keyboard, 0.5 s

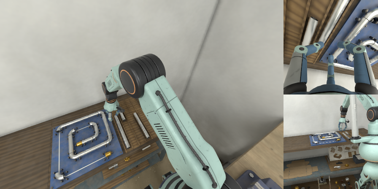R -206 655 443, -13 99 -6, -88 -14 -46, 43, tips 0 -30 147, 26 14 147, -26 15 147. Base. Camera 1528, 0 71 70, 100 0 0

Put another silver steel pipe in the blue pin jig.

> d45 f16 w32 i3 l6
